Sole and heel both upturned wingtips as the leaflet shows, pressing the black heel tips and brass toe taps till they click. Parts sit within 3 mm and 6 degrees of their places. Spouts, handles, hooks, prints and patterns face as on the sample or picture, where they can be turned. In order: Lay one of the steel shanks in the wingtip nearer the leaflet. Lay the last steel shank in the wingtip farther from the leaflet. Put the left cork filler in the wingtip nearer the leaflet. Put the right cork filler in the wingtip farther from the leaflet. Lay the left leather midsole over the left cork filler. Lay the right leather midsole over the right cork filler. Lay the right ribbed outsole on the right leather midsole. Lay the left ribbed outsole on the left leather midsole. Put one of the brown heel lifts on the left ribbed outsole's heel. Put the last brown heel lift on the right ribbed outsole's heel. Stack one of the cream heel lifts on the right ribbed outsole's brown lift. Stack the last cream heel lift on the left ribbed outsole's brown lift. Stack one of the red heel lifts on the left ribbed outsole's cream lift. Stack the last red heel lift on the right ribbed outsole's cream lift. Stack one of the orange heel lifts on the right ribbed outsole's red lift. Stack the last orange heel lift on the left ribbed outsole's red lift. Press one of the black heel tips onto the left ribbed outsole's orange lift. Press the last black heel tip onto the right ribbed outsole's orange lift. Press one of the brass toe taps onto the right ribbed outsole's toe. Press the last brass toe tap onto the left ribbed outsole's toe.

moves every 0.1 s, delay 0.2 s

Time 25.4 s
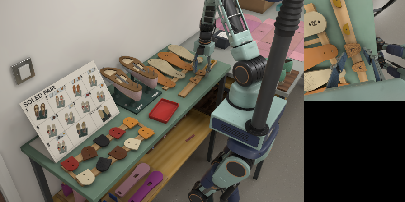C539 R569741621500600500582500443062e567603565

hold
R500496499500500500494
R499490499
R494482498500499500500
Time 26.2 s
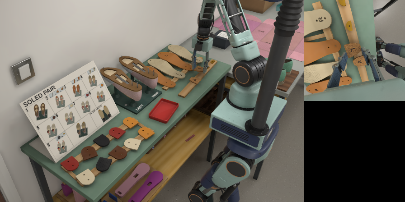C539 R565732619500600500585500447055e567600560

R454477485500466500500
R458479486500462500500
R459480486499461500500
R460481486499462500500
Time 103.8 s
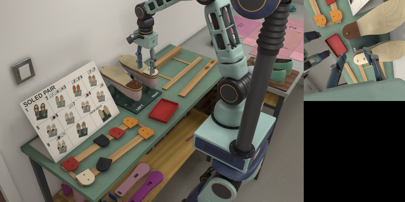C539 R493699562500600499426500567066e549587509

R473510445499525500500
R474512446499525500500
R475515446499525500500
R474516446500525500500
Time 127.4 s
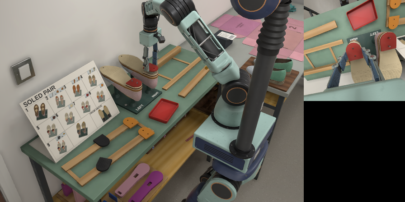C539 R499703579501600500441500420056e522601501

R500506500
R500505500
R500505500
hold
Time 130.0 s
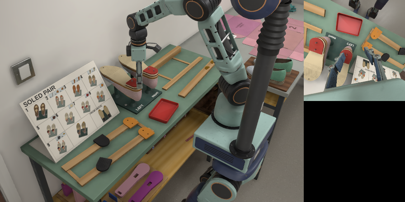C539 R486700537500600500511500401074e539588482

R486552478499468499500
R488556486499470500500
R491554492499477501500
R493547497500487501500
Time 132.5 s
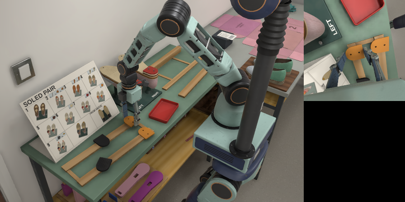C539 R477738521500600501572500431065e519601483

R512468512500466499500
R511474511500464499500
R509476511500462500500
R509477510500463500500
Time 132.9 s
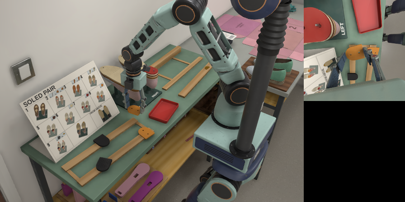C539 R482725523500600500589500455065e531592486

R509477510500462499500
R509478511500462499500
R509479514500462500500
R509481516500464500500
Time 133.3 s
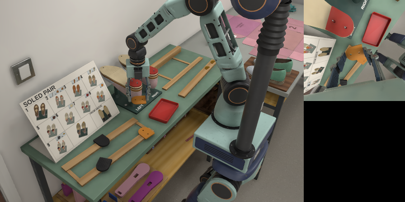C539 R486714528500600500600500510065e541587490

R508482517500464499500
R508484519500463499500
R508488522500462500500
R508491523500463500500
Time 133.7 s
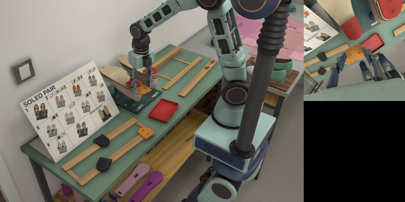C539 R490704535500600500574500568065e549584494

R507493524500463500500
R506495525500462500500
R506498526500463500500e495504509
R506499527501462500500
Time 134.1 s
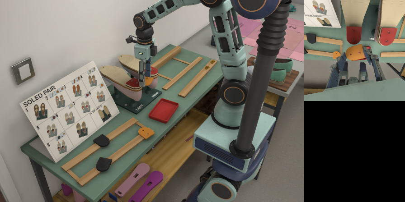C539 R494700545500600499525501597065e551584498

R505500526501463500500
R506500526500463500500
R505501529500463500500
R506501532501464500500
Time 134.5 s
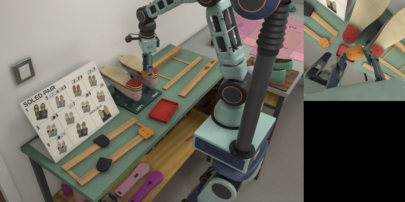C539 R496699557500600499469501595065e549586503

R507503533501471500500
R507505533500479500500
R505507525500489500500
R502507513
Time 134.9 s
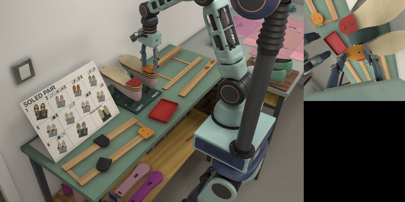C539 R499700570500600499426501568065e547589511

R501504504501499500500
hold
hold
hold
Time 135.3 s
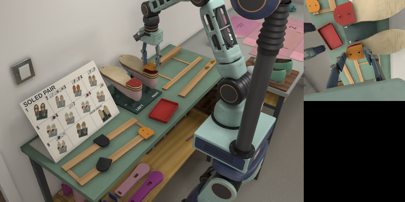C539 R500702578500600499420501560065e546591516

R500501499
R500503500
R499504500
R500505500499500500500
R500506499
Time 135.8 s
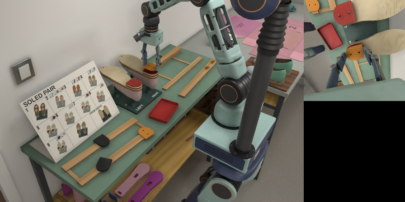C539 R500703578500600499420501559065e545591516

R500506500
R500505500
R500505500
R500504500
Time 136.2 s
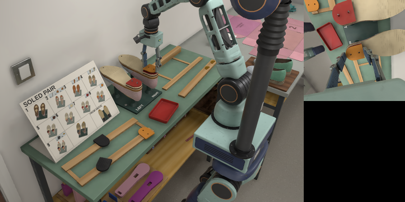C539 R500705577500600499420501559065e545592517

hold
hold
R500500500500500500510
R500500500500500500509
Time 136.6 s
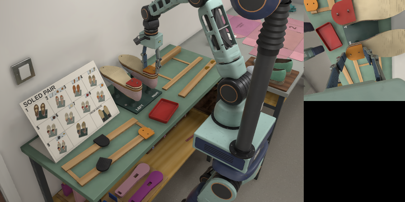C539 R500707577500600499420501559065e544592517

hold
hold
R500498500
R500493500
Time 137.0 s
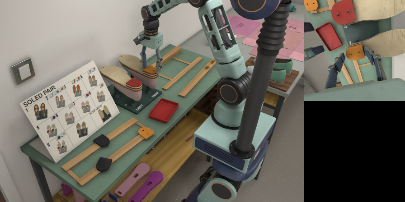C539 R500707577500600499420501559075e544592517

R500487498
R500483493500499500500
R499483483500496500489
R497488468500490500500
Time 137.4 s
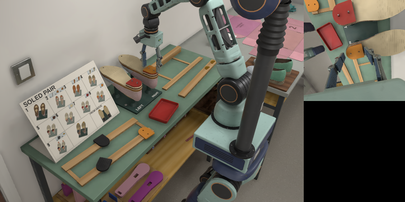C539 R500704577500600499420501559074e545591516

R496494454500483500500
R496499445500475500500
R496505441500469500500
R495513440500467500500
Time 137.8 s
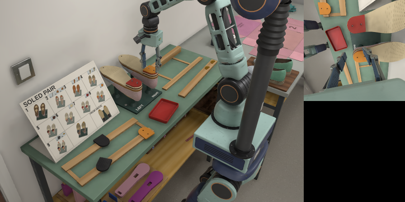C539 R499699564500600499412501547063e551586508

R495520442500467500500
R496528445499466500500
R496534449499467500500
R496537452499467500500
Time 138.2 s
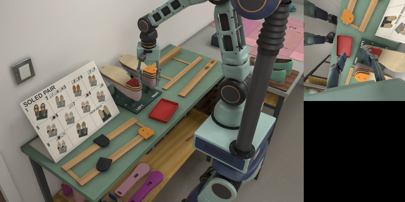C539 R497704538500600500400500500063e556583499

R496539451500468500500
R496539454500471500500
R497539459499476500500e471511500
R497536469499485501500e470512500
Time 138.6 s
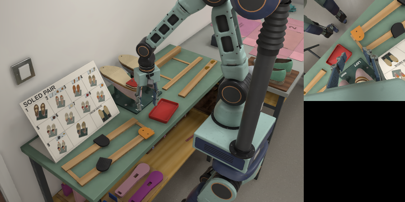C539 R496720517501600500412501452063e551584498

R498530480499493501500e474512501
R499522490
R500512498
R501505500
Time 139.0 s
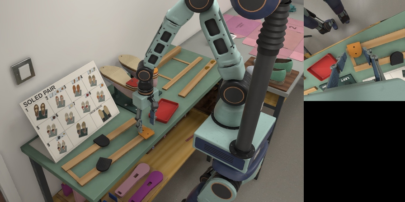C539 R495734504501600500427501432063e538589498

hold
hold
R500501500
R500503501
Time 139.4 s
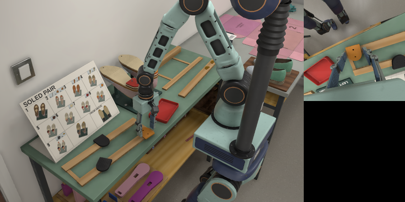C539 R495739502500600500427500431063e535591498

R501506501
R501507501
R501507500
R500505500501500500484
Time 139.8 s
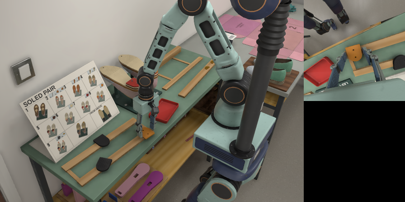C539 R495741503500600500427500431063e534592499

hold
hold
hold
R500499500
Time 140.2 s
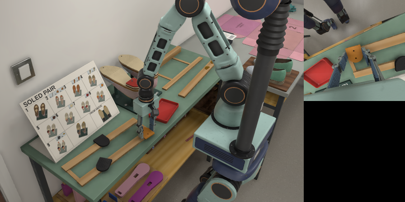C539 R495742503500600500427501431055e532593499

R500496500500500500492
R500491501
R499482504500502500500
R498475507500506500500
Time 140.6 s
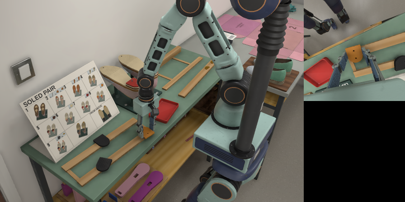C539 R495741503500600500427501431054e533592498

R497473514499516500500
R495474520499527500500
R495477521500534500500
R496481518500536499500
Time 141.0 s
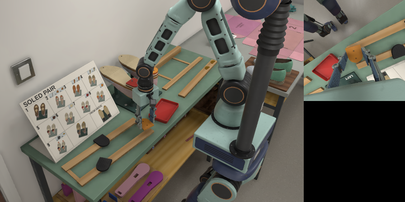C539 R494730507500600500416500445054e541588498

R496482516500537500500
R496483516500537500500
R497484517500536500500
R496484517500537500500
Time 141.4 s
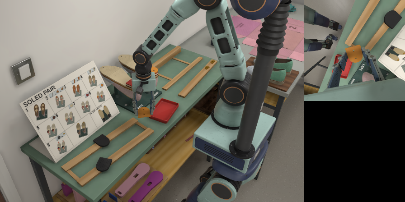C539 R492722515500600499400500497054e546586496

R496483517500536500500
R497483517500537500500
R497484517500537499500
R496484516500536499500
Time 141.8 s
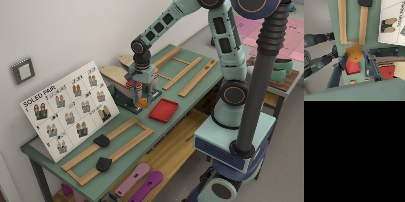C539 R491714522500600499414500550054e549584495

R496484516500536500500
R496485517500536500500
R495485518500537500500
R494486519501537500500e495501497
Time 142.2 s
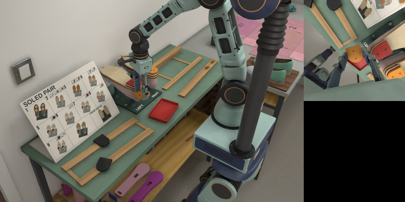C539 R489707529500600499453500588054e549584495

R494488519500537500500
R494490520500537500500
R493492523500536500500
R490494524500535500500
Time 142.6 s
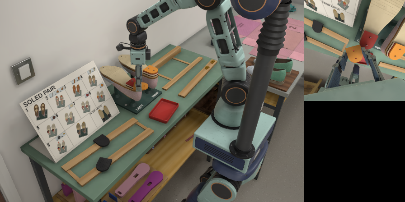C539 R486701538500600499508501600054e547585494

R487499526500530500500
R487504527500522500500
R491507521501513501500
R495507511
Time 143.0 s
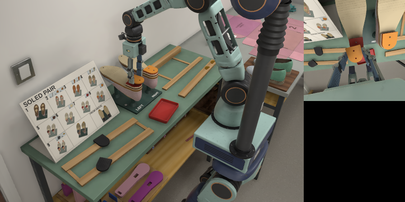C539 R482700548500600499553501585054e541588497

R498504503
R499502500500500500500
hold
hold
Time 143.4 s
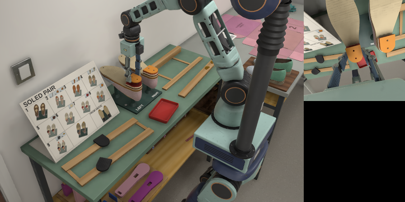C539 R479702553499600500560500580054e536591500

hold
R500501500
R500504499
R500505499
R500505500
R500506500
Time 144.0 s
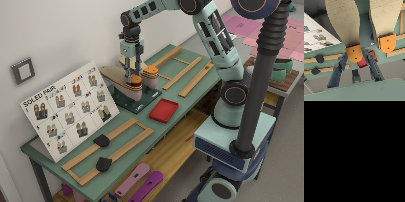C539 R479702553500600500560501580054e536591500

R500506500
R500506500
R500505500
R500503500
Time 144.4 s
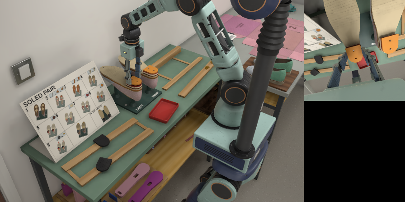C539 R479705553500600500560501580054e535592500

hold
hold
R500501500500500500510
R500501500500500500509
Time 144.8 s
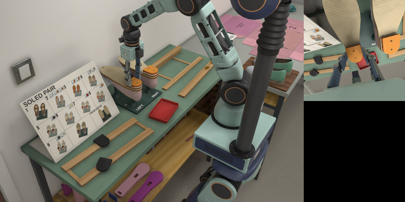C539 R479707553500600500560500580054e534592501

R500500500
hold
R500498500
R500495500
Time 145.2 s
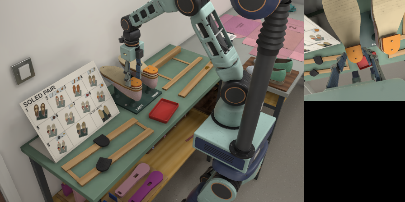C539 R479707553500600500560500580064e534592501

R500489499
R498484496
R494482490
R488487478500501499500
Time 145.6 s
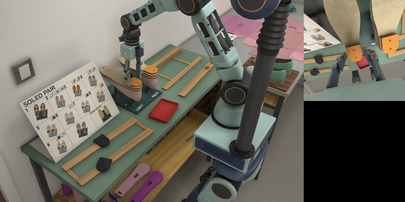C539 R479704552500600500560500580064e535591500

R482495467
R477506458500502500500
R475515454
R475522452499502500500e484507482
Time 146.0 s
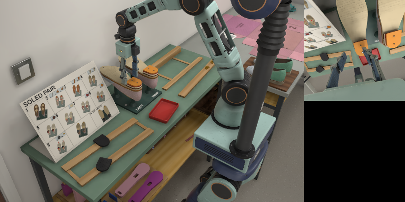C539 R475699543500600500560500580064e536590496

R476527454499503500500
R477530456500503500500
R477530457500502501500
R476530456500502501500
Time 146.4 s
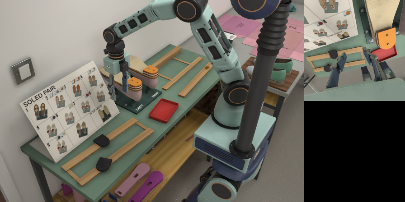C539 R464708523501600500563500577064e530593488

R477531457500503501500
R479532459
R480533462499502500500
R485531471
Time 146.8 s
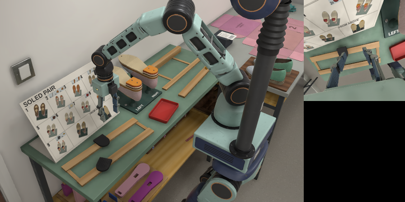C539 R454721504500600500566499575064e521599481

R491527482
R495520491
R498512497
R500506500
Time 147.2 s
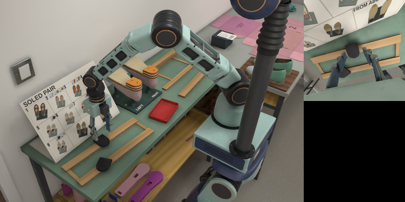C539 R448734492501600500568499574064e512608476

hold
hold
R500499500
hold
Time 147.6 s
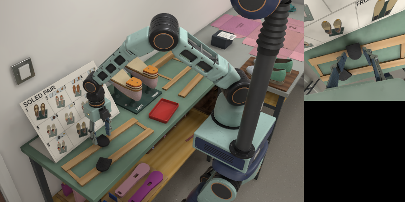C539 R447738490501600500568500574064e510610476

hold
R500502500
R500505500
R500507500
R500508500500500500480
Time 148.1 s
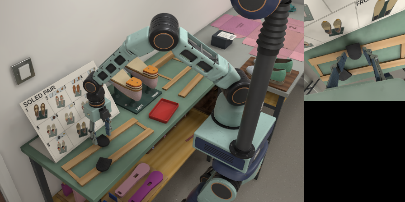C539 R447739490500600500568500574064e510610476

R500505500
R500502500
hold
hold
